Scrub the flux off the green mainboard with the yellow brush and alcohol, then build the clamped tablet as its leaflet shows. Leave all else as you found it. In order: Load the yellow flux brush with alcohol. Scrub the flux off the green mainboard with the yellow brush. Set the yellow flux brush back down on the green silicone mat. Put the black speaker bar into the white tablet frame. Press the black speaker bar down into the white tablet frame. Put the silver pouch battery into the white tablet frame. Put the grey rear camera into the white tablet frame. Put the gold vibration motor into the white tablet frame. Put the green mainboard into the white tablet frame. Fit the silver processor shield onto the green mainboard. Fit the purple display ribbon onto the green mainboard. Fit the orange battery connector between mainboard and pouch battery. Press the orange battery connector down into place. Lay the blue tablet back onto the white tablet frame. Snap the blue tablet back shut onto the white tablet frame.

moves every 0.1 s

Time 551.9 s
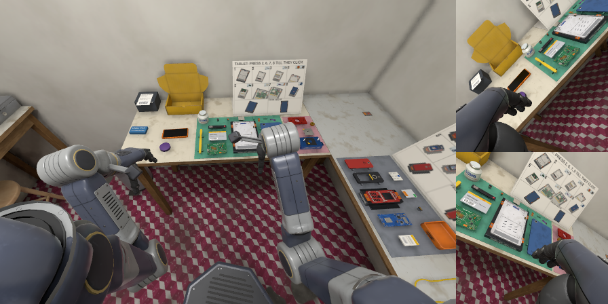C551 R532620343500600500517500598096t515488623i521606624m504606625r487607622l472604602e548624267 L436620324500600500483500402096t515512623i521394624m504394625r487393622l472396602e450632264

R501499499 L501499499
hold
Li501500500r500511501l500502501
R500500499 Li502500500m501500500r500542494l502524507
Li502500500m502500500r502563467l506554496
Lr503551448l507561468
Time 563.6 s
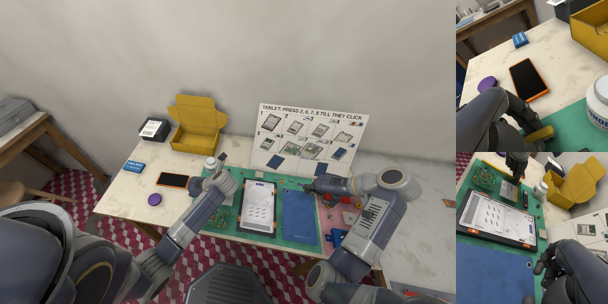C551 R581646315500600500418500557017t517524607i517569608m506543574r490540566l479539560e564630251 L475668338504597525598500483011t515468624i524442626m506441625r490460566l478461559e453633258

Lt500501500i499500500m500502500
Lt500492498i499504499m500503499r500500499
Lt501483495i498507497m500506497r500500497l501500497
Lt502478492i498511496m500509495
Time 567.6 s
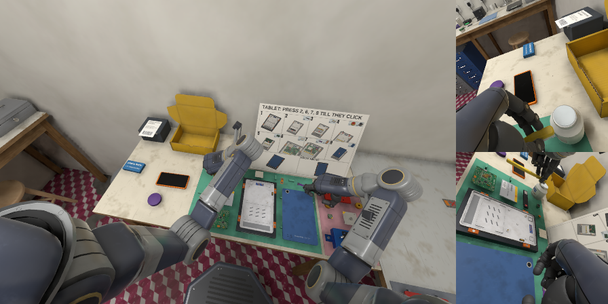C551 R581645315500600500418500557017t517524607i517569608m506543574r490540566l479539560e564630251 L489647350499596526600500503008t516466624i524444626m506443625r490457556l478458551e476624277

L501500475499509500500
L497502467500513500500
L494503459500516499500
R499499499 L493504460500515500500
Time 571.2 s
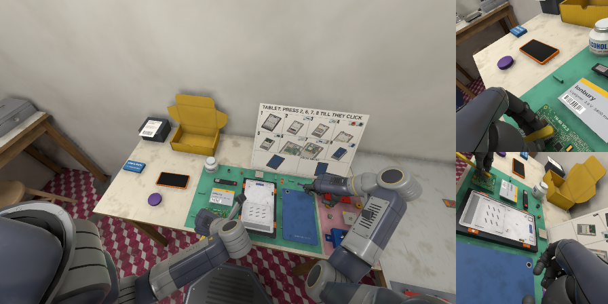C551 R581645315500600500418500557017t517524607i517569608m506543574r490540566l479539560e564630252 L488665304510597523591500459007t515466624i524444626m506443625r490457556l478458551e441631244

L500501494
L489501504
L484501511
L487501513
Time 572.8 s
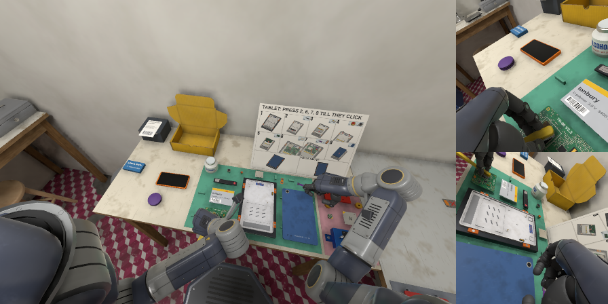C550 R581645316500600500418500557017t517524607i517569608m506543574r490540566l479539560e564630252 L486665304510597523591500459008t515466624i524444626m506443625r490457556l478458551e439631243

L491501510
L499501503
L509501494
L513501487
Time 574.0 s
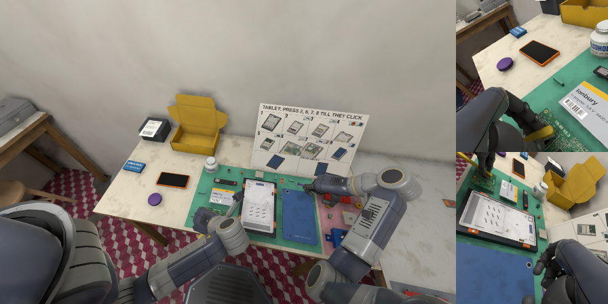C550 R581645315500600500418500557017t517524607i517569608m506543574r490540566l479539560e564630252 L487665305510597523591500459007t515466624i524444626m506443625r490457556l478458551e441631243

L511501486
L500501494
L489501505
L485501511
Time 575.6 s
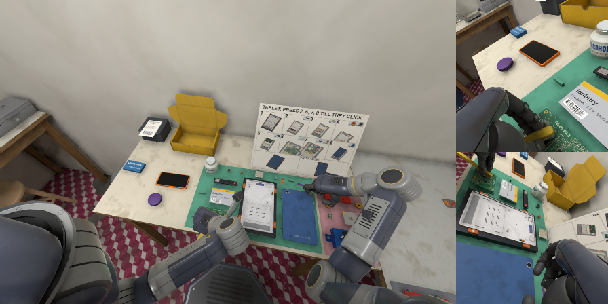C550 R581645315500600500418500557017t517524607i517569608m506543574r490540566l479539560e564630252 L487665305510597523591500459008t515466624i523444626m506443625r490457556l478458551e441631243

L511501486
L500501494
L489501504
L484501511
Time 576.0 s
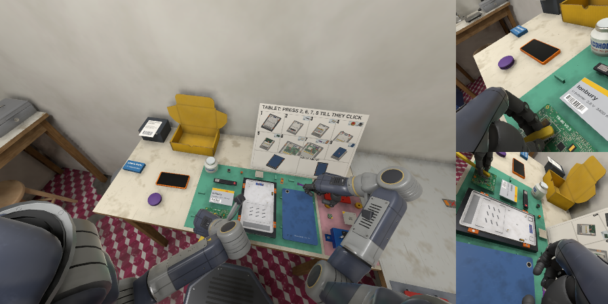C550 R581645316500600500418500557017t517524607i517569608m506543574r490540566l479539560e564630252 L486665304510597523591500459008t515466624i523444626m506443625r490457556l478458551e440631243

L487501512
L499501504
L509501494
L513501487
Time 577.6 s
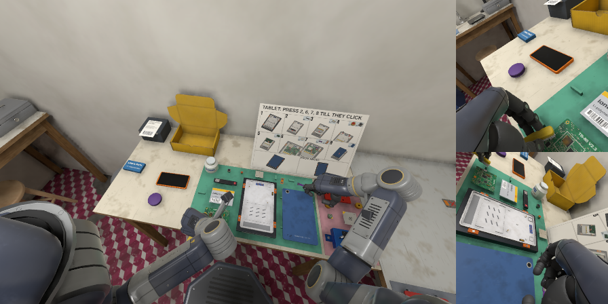C550 R581646315500600500418500557017t517524607i517569608m506543574r490540566l479539560e564630252 L478659302510597523591500459008t515466624i523444626m506442625r490457556l478458551e434629239

L498499498
hold
hold
L504504504500499500500
L509508509500498500500
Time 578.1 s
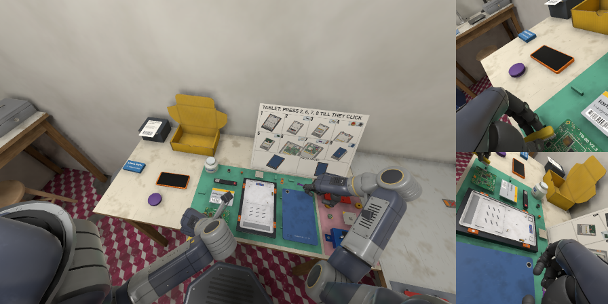C550 R581646316500600500418500557017t517524607i517569608m506543574r490540566l479539560e564630252 L479660302510597523591500459008t515466624i523444626m506442625r490457556l478458551e435629239

L511509512500498499500
L511509511500498499500i498511495m499509495
L507509505
L503509500
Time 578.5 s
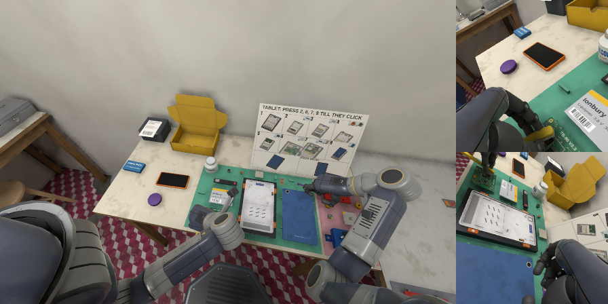C551 R581646315500600500418500557017t517524607i517569608m506543574r490540566l479539560e564630251 L483664307510597523592500462008t515466624i524444625m506443625r490457556l478458551e439631242

L500505504501500500500
L498501509
L500501502
L503501490
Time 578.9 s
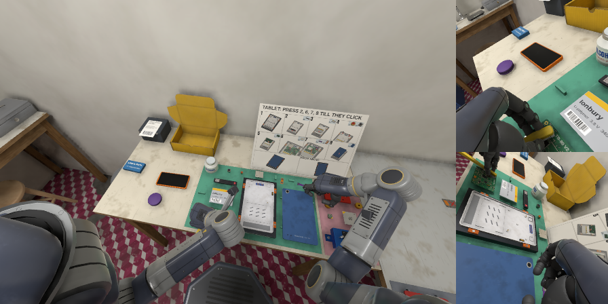C550 R581646315500600500418500557017t517524607i517569608m506543574r490540566l479539560e564630252 L483665309510597524593500462008t515466624i524444625m506443625r490457556l478458551e440631243

L503501483
L500501483
L496501495
L495501509
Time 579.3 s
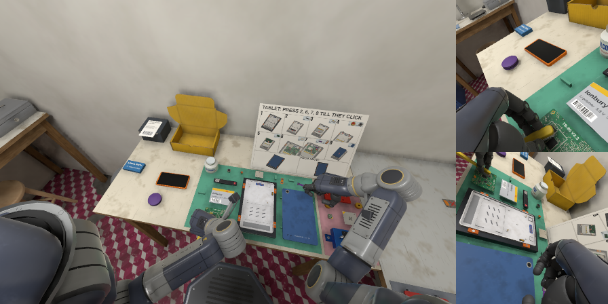C550 R581646316500600500418500557017t517524607i517569608m506543574r490540566l479539560e564630252 L484665304510596524592500462007t515466624i524444625m506443625r490457556l478458551e438631242

L497501515
L499501514
L502500503
L504500490
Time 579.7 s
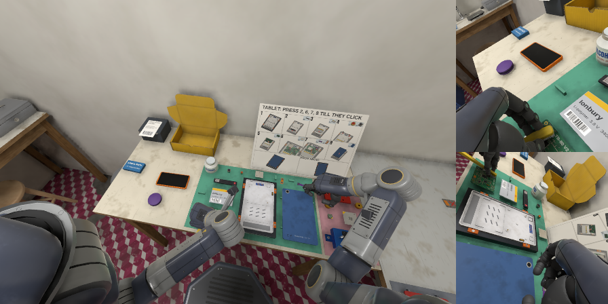C551 R581646316500600500418500557017t517524607i517569608m506543574r490540566l479539560e564630252 L483665309510597524592500462008t515466624i524444625m506443625r490457556l478458551e440631243

L502501483
L499501483t502479492i498511496m500508497
L497501495
L495501509
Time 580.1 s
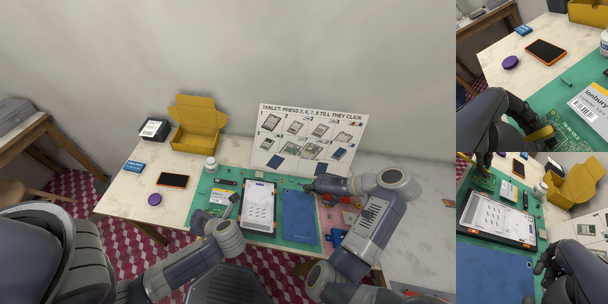C550 R581646316500600500418500557017t517524607i517569608m506543574r490540566l479539560e564630252 L484665304510596524592500462008t515466624i524444625m506442625r490457556l478458551e438631242

L496501516
L499501515
L503501503
L504501489
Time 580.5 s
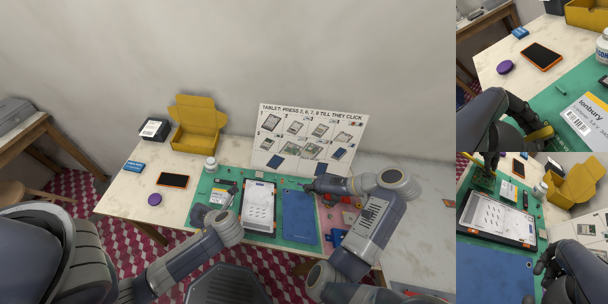C551 R581646316500600500418500557017t517524607i517569608m506543574r490540566l479539560e564630252 L483665309510597524592500462007t515465624i524443625m506442625r490457556l478458551e440631242

L502501483
L499501484m499510495
L496501495
L495501508
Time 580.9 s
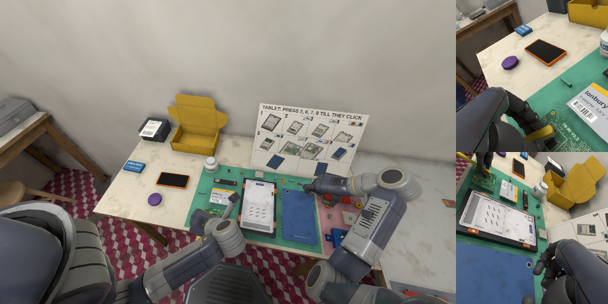C550 R581646315500600500418500557017t517524607i517569608m506543574r490540566l479539560e564630252 L484665304510596524592500462007t515465624i524444625m506442625r490457556l478458551e438631242

L497501515
L500501515
L502501503
L503501490
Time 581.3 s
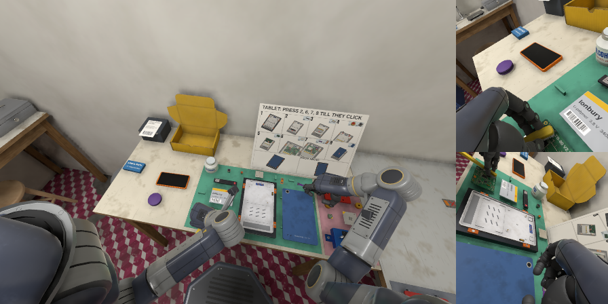C551 R581646315500600500418500557017t517524607i517569608m506543574r490540566l479539560e564630252 L483665309510597524592500462007t515465624i524444625m506442625r490457556l478458551e440631242

L502501483
L499501483
L496501495
L496501508
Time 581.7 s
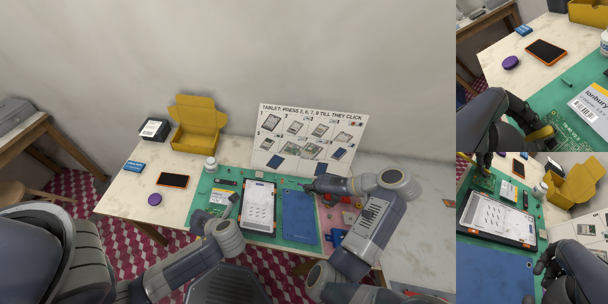C550 R581646316500600500418500557017t517524607i517569608m506543574r490540566l479539560e564630252 L484665304510596524592500462007t515466624i524444625m506443625r490457556l478458551e438631242

L497501515
L499500516
L499495509
L497489498
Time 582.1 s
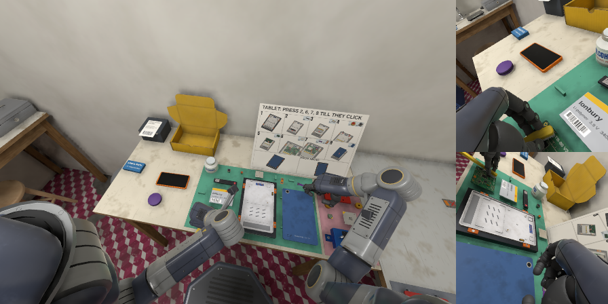C551 R581646315500600500418500557017t517524607i517569608m506543574r490540566l479539560e564630252 L483665309510597524592500462007t515466624i524444625m506442625r490457556l478458551e441631242

L493487488
L489489481
L489492482
L492494486
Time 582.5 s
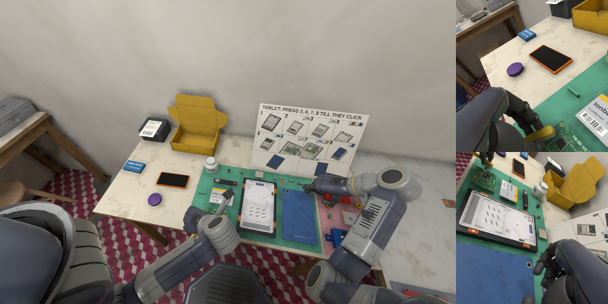C550 R581645315500600500418500557017t517524607i517569608m506543574r490540566l479539560e564630252 L479660303510596524592500462007t515466624i524444625m506442625r490457556l478458551e436630239

L495497492e493499501
Lt504480492m500509496e497500503
hold
hold
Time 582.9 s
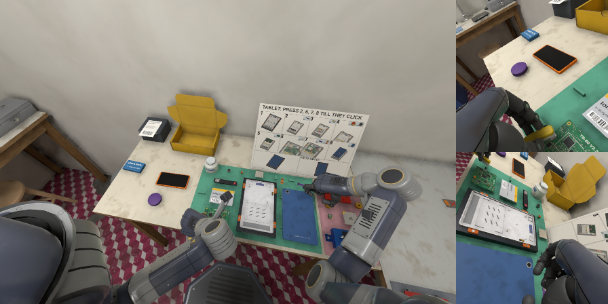C551 R581645315500600500418500557017t517524607i517569608m506543574r490540566l479539560e564630252 L478659301510597524592500462008t515466624i524443625m506442625r490457556l478458551e434629239

L501497508500497500500
L501495519500494500500
L501495530500492500500
L501496539500491500500
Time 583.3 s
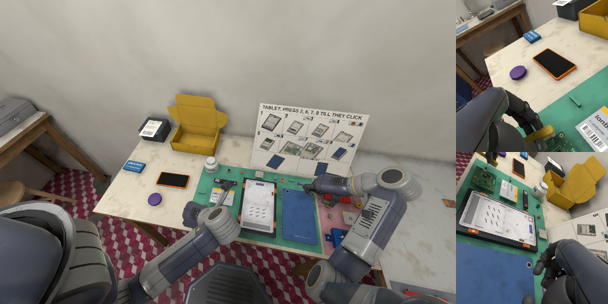C550 R581645316500600500418500557017t517524607i517569608m506543574r490540566l479539560e564630252 L478658310508597525595500469008t516466624i524443625m507442625r490457556l478458551e442631243

L499500543500491500500
L496504543500492500500
L494506538500494500500
L494508531501495500500
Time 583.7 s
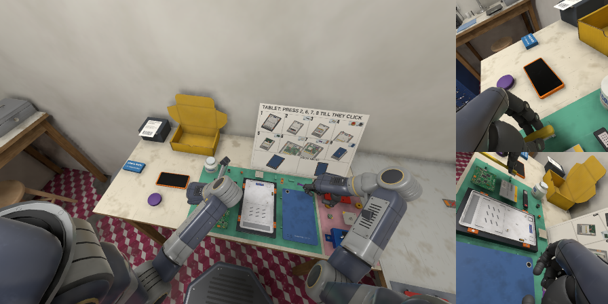C551 R581645315500600500418500557017t517524607i517569608m506543574r490540566l479539560e564630251 L477659328505597524598500481008t516465624i524443625m507442625r490457556l478458551e454633252

L495511522501497500500
L496512515
L496512509
L497511506
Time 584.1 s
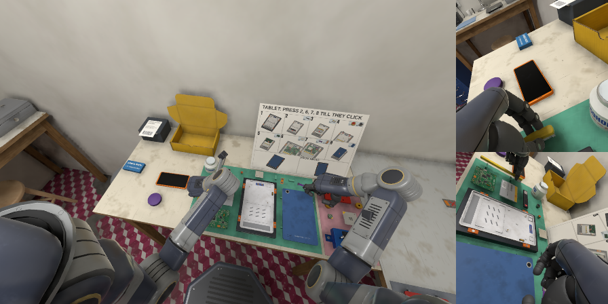C551 R581645315500600500418500557017t517524607i517569608m506543574r490540566l479539560e564630251 L475664336504597525599500484008t516465624i524443625m507442625r490457556l478458551e457633255

L498509503
L499506501
hold
hold
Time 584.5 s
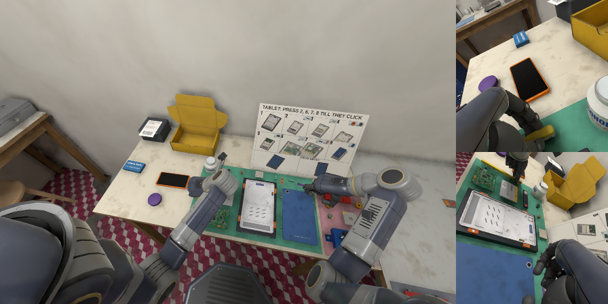C551 R581645315500600500418500557017t517524607i517569608m506543574r490540566l479539560e564630251 L475667337504597525599500484008t516465624i524443625m507442625r490457556l478458551e457633255

hold
Lt501490497i499506498m499505498
Lt500501500i500501500m500501500
Lt500501500i500498500m500498500
L500500500t500502500i500497500m500497500
Lt500503500i500496500m500496500
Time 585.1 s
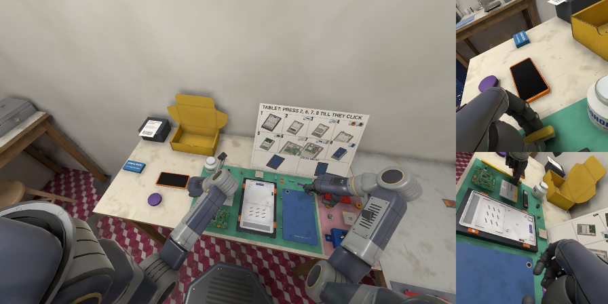C551 R581645315500600500418500557017t517524607i517569608m506543574r490540566l479539560e564630251 L475667337504597525599500484011t516468624i525442626m507441625r490457556l478458551e457633255

Lt500507500i500491500m500492500r500501502l500501501
L499499499t500505500i499492500r500500504l500501504
Lr500501503l500501503
Lr500502506l501501505
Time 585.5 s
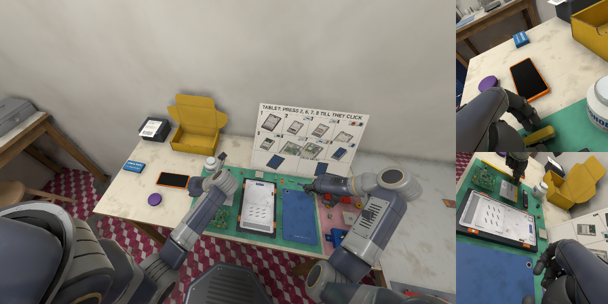C551 R581645315500600500418500557017t517524607i517569608m506543574r490540566l479539560e564630251 L475667337504597525599500484025t515474624i524433626m507433625r490458559l478459554e457633255

hold
Lr500500503l501501504
Lr500500502l500500502
Lr500500502
Ll500500501
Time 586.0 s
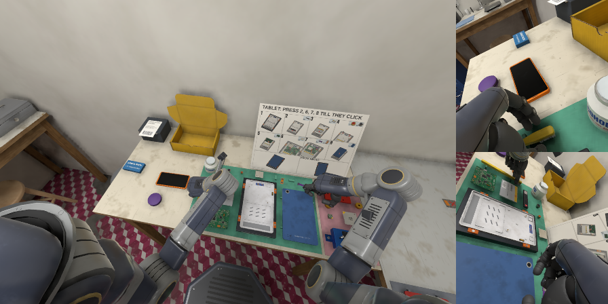C551 R581645315500600500418500557017t517524607i517569608m506543574r490540566l479539560e564630251 L475667337504597525599500484026t515474624i524432626m507433625r490459565l479461559e457633255

L499494498
L499485495r500500501
L500480492500501500500
L500481490499504500500
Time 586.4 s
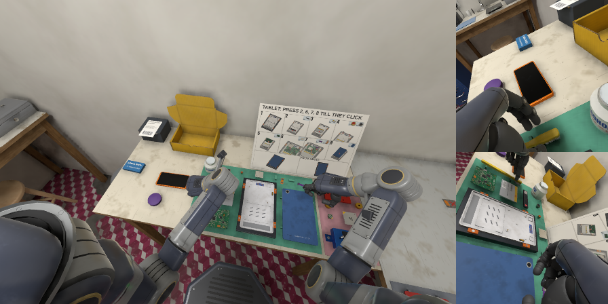C551 R581645315500600500418500557017t517524607i517569608m506543574r490540566l479539560e564630251 L475662336504597525599500483026t515474624i524432626m507433625r490460566l479461559e457633255

L501481486498511501500
L503478480498519501500
L503477476497523501500
L501479475497523502500
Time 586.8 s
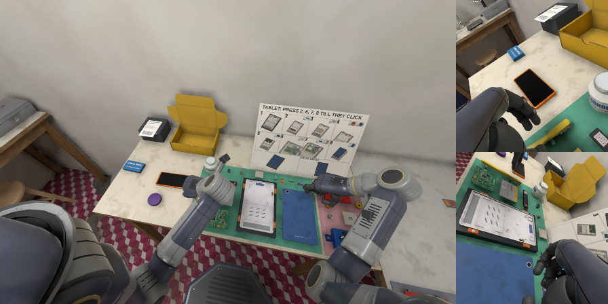C551 R581645315500600500418500557017t517524607i517569608m506543574r490540566l479539560e564630251 L476653328509598520591500459026t515474624i524432626m507433625r490460566l479461560e451633249

L499484479497520502500
L497490487498516501500
L497495492499517501500
L496496494500522502500
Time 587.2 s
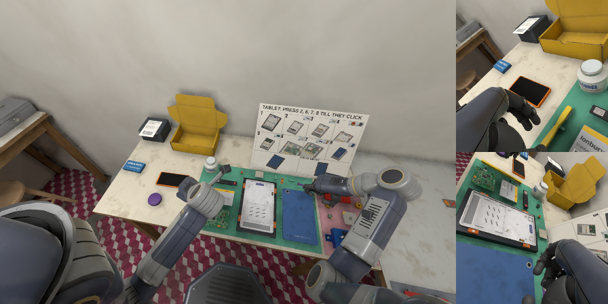C551 R581645315500600500418500557017t517524607i517569608m506543574r490540566l479539560e564630252 L476648321511598514576501435026t515474624i524432626m507433625r490460566l479461560e444632242

R494501501500502500500 L495496493501528503500
R484503504500506500500 L495495491501532503500
R473505509500511500500 L494495490501533503500e471485472
R462508513500515500500 L493496491501534503500e472483474
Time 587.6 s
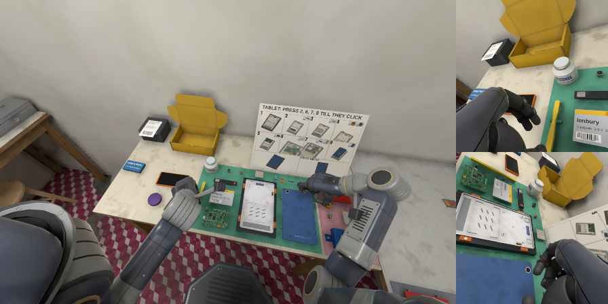C550 R574647318500600500424500565017t517524607i517569608m506543574r490540566l479539560e561631248 L473646318512599509538504408026t515474624i524432626m507433625r490460566l479461560e433627230

R456510515500518500500 L493497491501534503500e476483477
R453510517501519500500 L492497491501534503500e479483481
R452510517501519500500 L492497491501534504500e478484487
R452510517501520500500 L492497491501534504500e477485494
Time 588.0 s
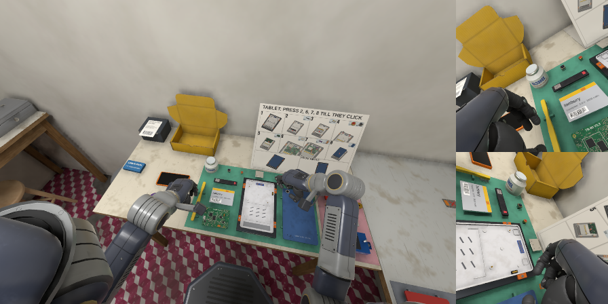C550 R557651324500600499441501581017t517524607i517569608m506543574r490540566l479539560e557633238 L471645314511599504493505400026t515474624i524432626m507433625r490460566l479461560e423619222

R452510518501520500500 L493497491500534503500e475486501
R452511517501520500500 L493497490500534503500e473487507
R452511517501520500500 L493497490501534503500e472487512
R452510518501519500500 L493497490501534503500e473487516
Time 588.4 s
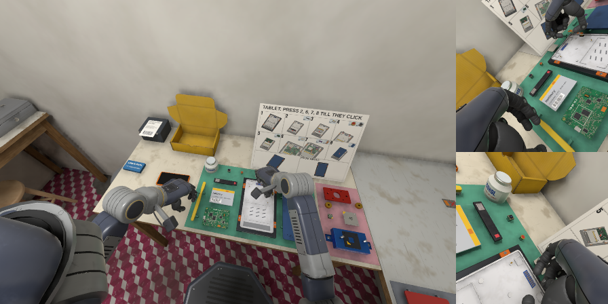C550 R533657333500600499472501596017t517524607i517569608m506543574r490540566l479539560e557633238 L467644310505600501439504421026t515474624i524432626m507433625r490460566l479461560e411613225

R453510518501519500500 L494496491501533503500
R453510517501520500500 L494497491500531503500
R454510516501519500500 L495498492500526502500
R457509515501518500500 L497498494500518502500
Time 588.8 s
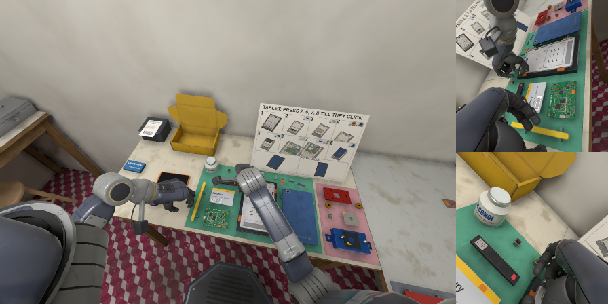C551 R515661340500600500497500600017t517524607i517569608m506543574r490540566l479539560e552631250 L464642307501600500412501453026t515474624i524432626m507433625r490460566l479461560e402609233

R466507512500515500500 L499498495500511501500
R476504508500511501500 L500499497
R486502504501506501500
hold
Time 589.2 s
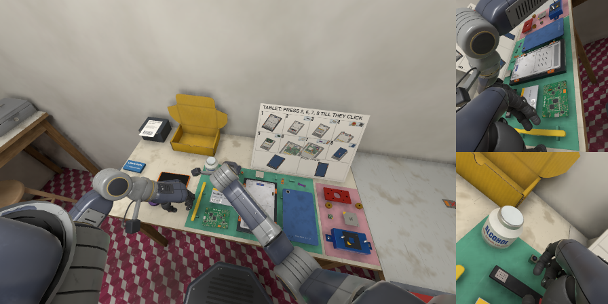C551 R501664345500600500518500598017t517524607i517569608m506543574r490540566l479539560e546627259 L463642306500600500406500466026t515474624i524432626m507433625r490460566l479461560e400608235

R500500499500501500500
hold
hold
hold
R501499499
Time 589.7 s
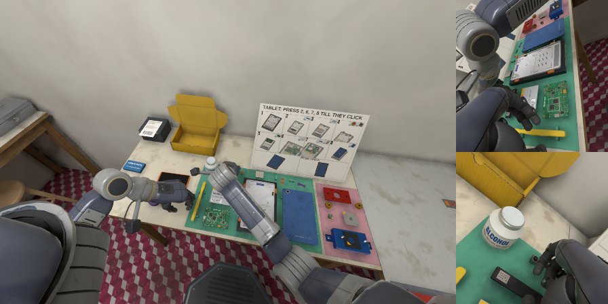C551 R500664345500600500519500598017t517524607i517569608m506543574r490540566l479539560e546627259 L463642306500600500406500466026t515474624i524432626m507433625r490460566l479461560e400608235

R502499499
L502500498
hold
L501499499
hold
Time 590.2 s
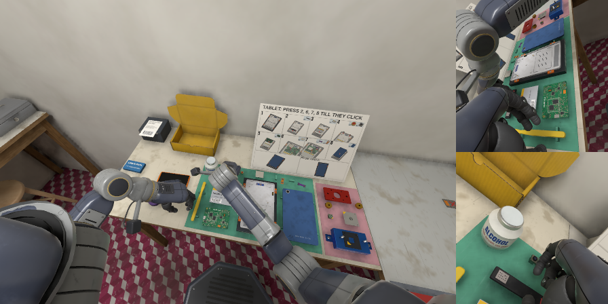C551 R501664345500600500518500598017t517524607i517569608m506543574r490540566l479539560e546627259 L464642306501600500406500466026t515474624i524432626m507433625r490460566l479461560e400608235

R501500499
R501506499
R500511499
R500511499
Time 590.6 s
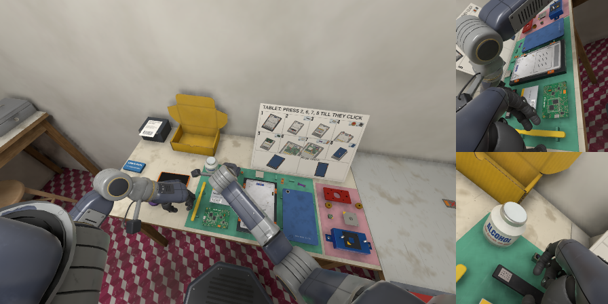C551 R500667345500600500519500598017t517524607i517569608m506543574r490540566l479539560e546627259 L464642306500600500406500466026t515474624i524432626m507433625r490460566l479461560e400608235

R500509499
R501507499
R501506499
hold
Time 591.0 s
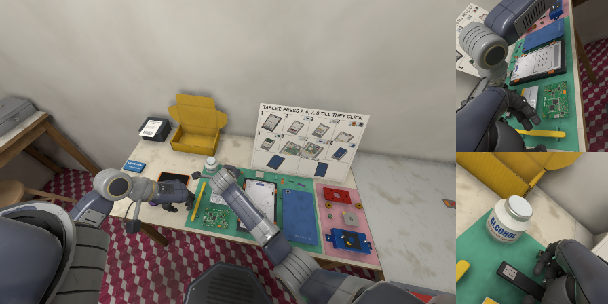C551 R501671345500600500518500598017t517524607i517569608m506543574r490540566l479539560e546628259 L464642306500600500406500466026t515474624i524432626m507433625r490460566l479461560e400608235

hold
hold
Rt500505500i500495500
hold
Ri500495500
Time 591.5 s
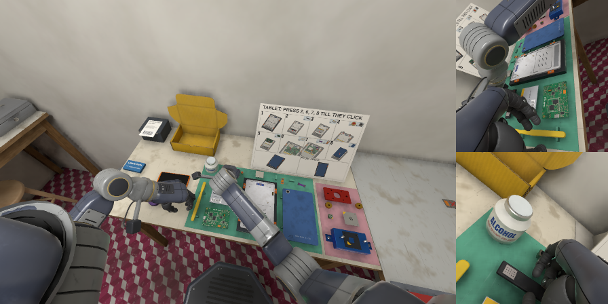C551 R501671345500600500518500598011t517528607i517565608m506543574r490540566l479539560e546628258 L464642306500600500406500466026t515474624i524432626m507433625r490460566l479461560e400608235

Ri501495500
Rt500501500i500495500
Rt501502500i501495500
Rt500503500i500495500
Rt500500499i500499499
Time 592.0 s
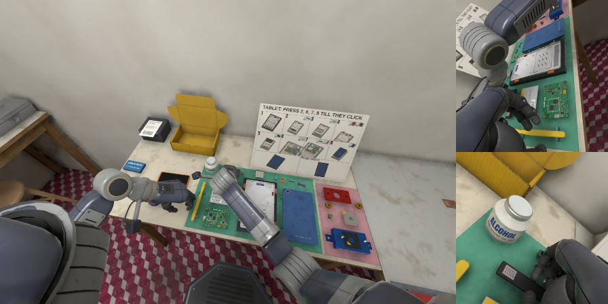C551 R501670346500600500518500598007t517530607i518561609m506543574r490540566l479539560e546628259 L464642306500600500406500466026t515474624i524432626m507433625r490460566l479461560e400608235

Rt500502498i500497498m500500499r500500499l500500499
Rt501505497i501495496m500500497r500500497l501500497
Rt501506498i501494497
Rm500500497r500500497l501501497
